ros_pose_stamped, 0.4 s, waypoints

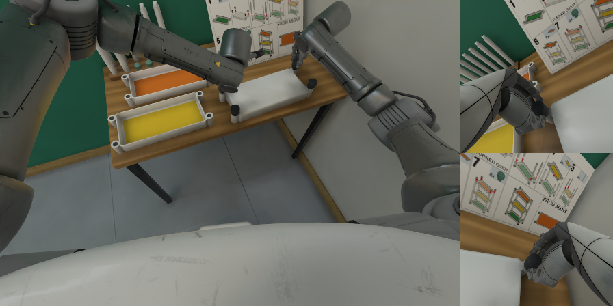R 788 -346 76, -1 1 -100, 100 -9 -1, 26, tips 15 29 134, 26 71 135, 7 71 135, -11 45 63. L 687 -36 77, 0 1 -100, -91 -42 0, 26, tips 15 -29 134, 26 -71 135, 7 -71 135, -11 -45 62. Base. Head -6 61. Camera 120 -8 589, 47 -5 -88, -10 -100 0
right_pose: {position: {x: 0.7883, y: -0.3459, z: 0.0756}, orientation: {x: -0.737, y: -0.675, z: 0.000, w: 0.005}}
right_gripper: {position: 0.0260}
right_thumb: {thumb_x: 0.0151, thumb_y: 0.0291, thumb_z: 0.1338}
right_index: {index_x: 0.0259, index_y: 0.0714, index_z: 0.1349}
right_middle: {middle_x: 0.0068, middle_y: 0.0711, middle_z: 0.1345}
right_ring: {ring_x: -0.0107, ring_y: 0.0445, ring_z: 0.0626}
left_pose: {position: {x: 0.6872, y: -0.0357, z: 0.0768}, orientation: {x: -0.844, y: 0.537, z: 0.003, w: 0.002}}
left_gripper: {position: 0.0261}
left_thumb: {thumb_x: 0.0150, thumb_y: -0.0289, thumb_z: 0.1337}
left_index: {index_x: 0.0261, index_y: -0.0709, index_z: 0.1351}
left_middle: {middle_x: 0.0070, middle_y: -0.0715, middle_z: 0.1349}
left_ring: {ring_x: -0.0111, ring_y: -0.0448, ring_z: 0.0623}
base: {forward: 0.0000, left: 0.0000, turn_left: 0.000}
head: {pan: -0.099, tilt: 1.070}

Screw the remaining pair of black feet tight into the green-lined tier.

right_pose: {position: {x: 0.7896, y: -0.3448, z: 0.0751}, orientation: {x: -0.960, y: -0.281, z: -0.001, w: 0.002}}
right_gripper: {position: 0.0110}
right_thumb: {thumb_x: 0.0168, thumb_y: 0.0505, thumb_z: 0.1271}
right_index: {index_x: 0.0245, index_y: 0.0620, index_z: 0.1324}
right_middle: {middle_x: 0.0064, middle_y: 0.0605, middle_z: 0.1307}
right_ring: {ring_x: -0.0107, ring_y: 0.0462, ring_z: 0.0607}
left_pose: {position: {x: 0.6867, y: -0.0355, z: 0.0754}, orientation: {x: -0.521, y: 0.854, z: 0.006, w: -0.004}}
left_gripper: {position: 0.0115}
left_thumb: {thumb_x: 0.0168, thumb_y: -0.0497, thumb_z: 0.1274}
left_index: {index_x: 0.0245, index_y: -0.0609, index_z: 0.1323}
left_middle: {middle_x: 0.0066, middle_y: -0.0613, middle_z: 0.1312}
left_ring: {ring_x: -0.0111, ring_y: -0.0458, ring_z: 0.0603}
base: {forward: -0.0002, left: -0.0001, turn_left: 0.000}
